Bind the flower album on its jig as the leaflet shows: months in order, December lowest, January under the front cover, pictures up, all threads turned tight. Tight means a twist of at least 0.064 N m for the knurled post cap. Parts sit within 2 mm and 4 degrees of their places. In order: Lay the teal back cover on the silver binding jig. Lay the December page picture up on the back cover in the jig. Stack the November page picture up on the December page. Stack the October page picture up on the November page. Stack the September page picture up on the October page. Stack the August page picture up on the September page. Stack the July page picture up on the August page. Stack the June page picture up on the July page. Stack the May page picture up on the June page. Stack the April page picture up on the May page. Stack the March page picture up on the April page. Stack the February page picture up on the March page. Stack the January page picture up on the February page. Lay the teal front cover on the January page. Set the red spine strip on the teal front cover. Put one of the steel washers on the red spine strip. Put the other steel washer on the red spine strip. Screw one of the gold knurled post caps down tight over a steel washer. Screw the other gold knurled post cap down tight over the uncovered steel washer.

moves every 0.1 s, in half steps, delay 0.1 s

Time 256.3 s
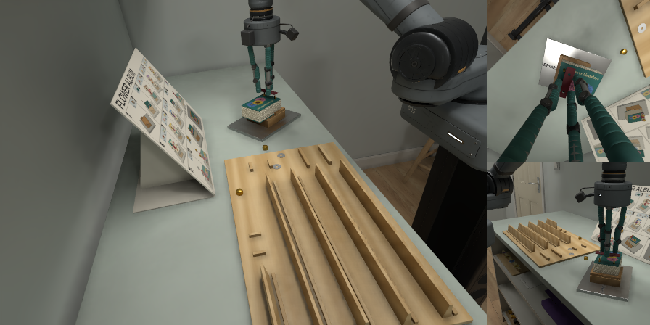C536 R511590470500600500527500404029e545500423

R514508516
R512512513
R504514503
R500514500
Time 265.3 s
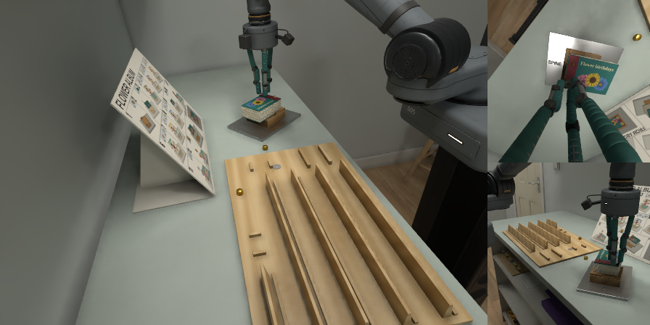C536 R510595477500600500516500401019e542506430

R500502500
hold
hold
R500500500500500500510
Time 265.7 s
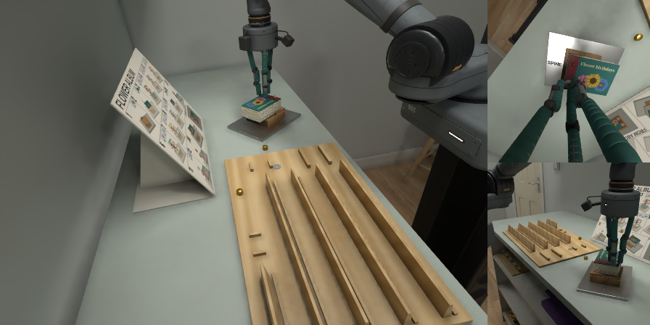C536 R510596477500600500516500401019e542506430

hold
hold
hold
hold
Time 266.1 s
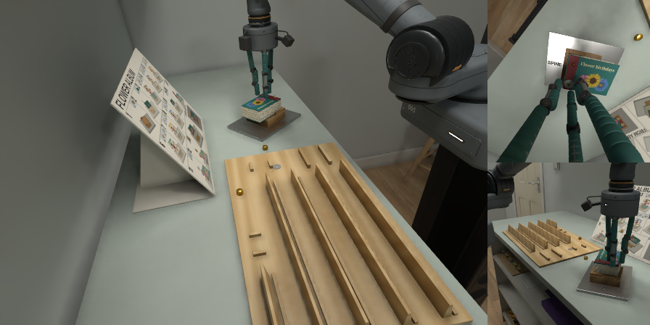C536 R510596477500600500516500401029e542506430

hold
R499478496
R502460486500498500500
R505466449500490500500
R510484410500482500500
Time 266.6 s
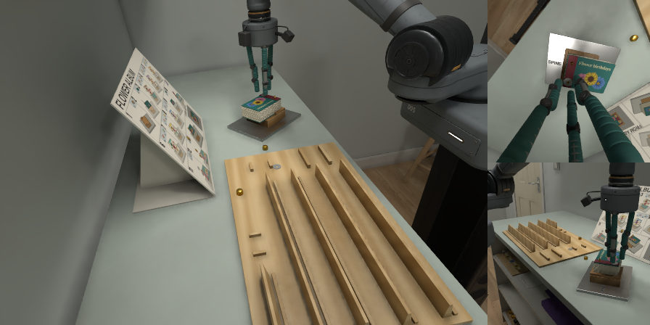C536 R510591475500600500518500402029e544502425

R513494383502476500500
R515498375500476500500
R516500377500476498500
R514502379500474498500
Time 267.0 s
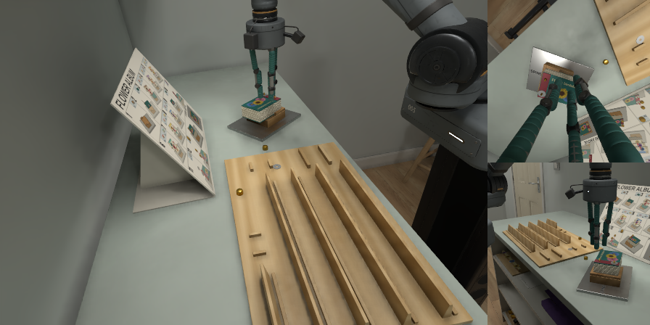C536 R512589449499600501534501406029e551493405

R513502375498474498500e535478419
R515500375498476498500e538486422
R515498375498476498500e535482427
R514504379500476498500
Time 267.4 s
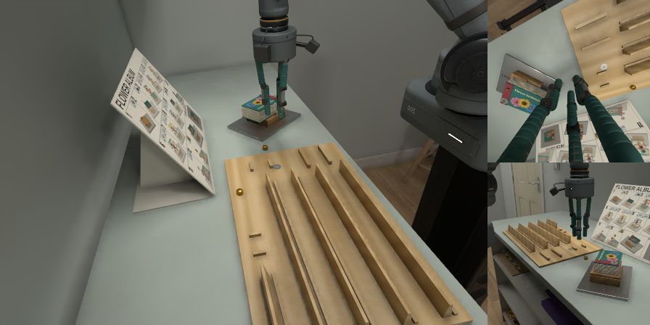C536 R515590426499600501550501413029e558490391

R511534400500480498500
R508560424498484498500
R505570459498492498500
R500566488
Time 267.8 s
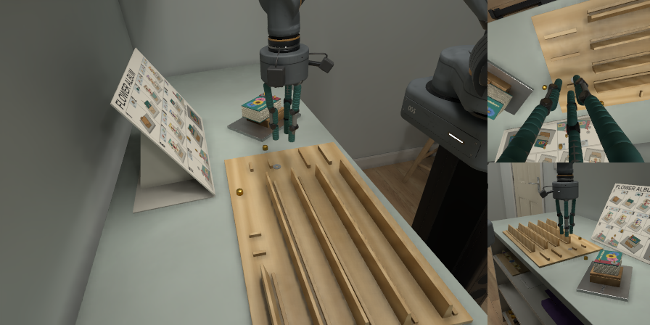C536 R517596403500600501563501422029e561489380

R500550500
R500532502
R500514500
hold
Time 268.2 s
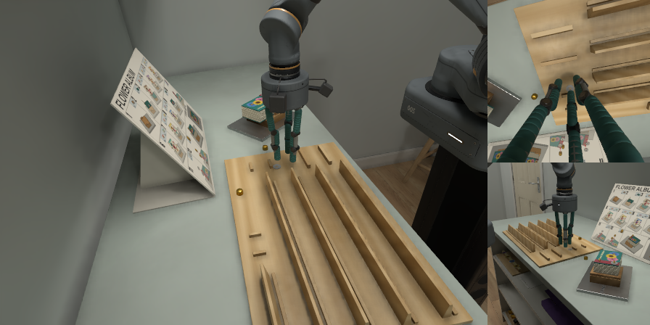C536 R517607402500600500563500423029e557494382

hold
hold
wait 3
R500512502
R498524502
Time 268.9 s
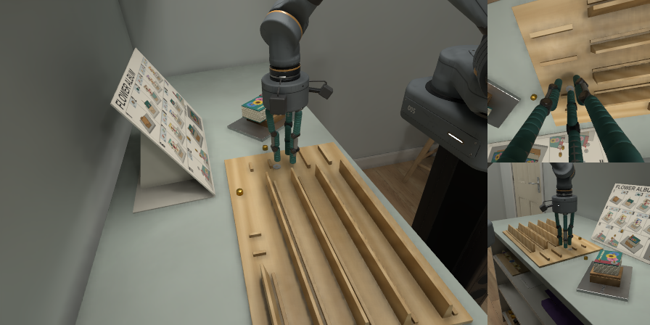C536 R517608402500600500563500423029e557494382

R498526500
R498518498
R501510494
R503504490
